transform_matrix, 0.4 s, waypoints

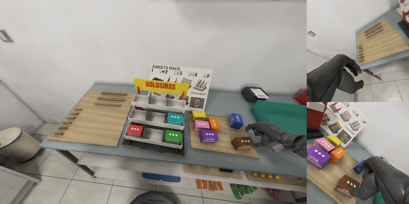R 395 -423 132, 20 1 -98, 98 8 20, 34, tips 15 13 124, 15 81 126, 6 44 74, -10 40 66, -21 39 59. L 167 479 292, 0 0 -100, -96 -29 0, 18, tips 13 -29 124, 21 -62 125, 4 -62 125, -10 -40 66, -22 -39 60. Base. Camera 84 7 610, 73 7 -68, 9 -100 0
right matrix: -0.083 0.976 0.204 0.395 0.997 0.082 0.013 -0.423 -0.004 0.204 -0.979 0.132; gripper: 0.034; thumb: 0.015 0.013 0.124; index: 0.015 0.081 0.126; middle: 0.006 0.044 0.074; ring: -0.010 0.040 0.066; little: -0.021 0.039 0.059
left matrix: 0.292 -0.957 -0.001 0.167 -0.957 -0.292 0.004 0.479 -0.004 0.000 -1.000 0.292; gripper: 0.018; thumb: 0.013 -0.029 0.124; index: 0.021 -0.062 0.125; middle: 0.004 -0.062 0.125; ring: -0.010 -0.040 0.066; little: -0.022 -0.039 0.060
base: 0.000 0.000 0.000

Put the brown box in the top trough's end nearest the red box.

right matrix: -0.097 0.974 0.206 0.409 0.995 0.095 0.016 -0.444 -0.004 0.206 -0.978 0.097; gripper: 0.039; thumb: 0.015 0.009 0.124; index: 0.015 0.084 0.126
left matrix: 0.292 -0.957 -0.001 0.167 -0.957 -0.292 0.003 0.479 -0.003 0.000 -1.000 0.292; thumb: 0.014 -0.029 0.125; middle: 0.005 -0.062 0.125; ring: -0.010 -0.040 0.067; little: -0.021 -0.039 0.060
